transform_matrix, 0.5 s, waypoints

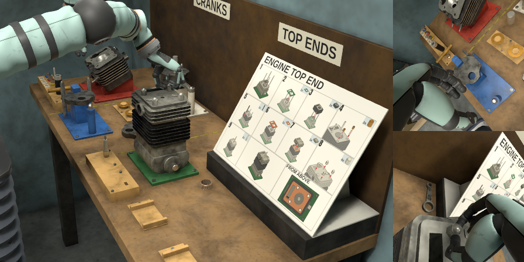R 614 -39 992, -1 0 -100, 80 -60 -1, 3, tips 12 26 90, 16 48 91, 6 37 54. L 454 230 1047, -1 -42 -91, 0 -91 42, 32, tips 13 -16 105, 20 -61 105, 5 -62 105. Base. Camera 96 -1165 1477, 42 79 -44, 89 -46 2
right matrix: 0.601 0.799 -0.006 0.614 0.799 -0.601 0.004 -0.039 -0.001 -0.007 -1.000 0.992; gripper: 0.003; thumb: 0.012 0.026 0.090; index: 0.016 0.048 0.091; middle: 0.006 0.037 0.054
left matrix: 1.000 -0.002 -0.011 0.454 -0.007 -0.907 -0.420 0.230 -0.009 0.420 -0.907 1.047; gripper: 0.032; thumb: 0.013 -0.016 0.105; index: 0.020 -0.061 0.105; middle: 0.005 -0.062 0.105
base: 0.000 0.000 0.000

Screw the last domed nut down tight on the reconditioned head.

right matrix: 0.640 0.768 0.000 0.618 0.768 -0.640 -0.005 -0.037 -0.004 0.003 -1.000 0.992; gripper: 0.005; thumb: 0.012 0.025 0.090; index: 0.016 0.049 0.091
left matrix: 1.000 -0.002 -0.011 0.456 -0.006 -0.907 -0.421 0.231 -0.009 0.421 -0.907 1.046; gripper: 0.033; thumb: 0.012 -0.016 0.105; index: 0.020 -0.061 0.106
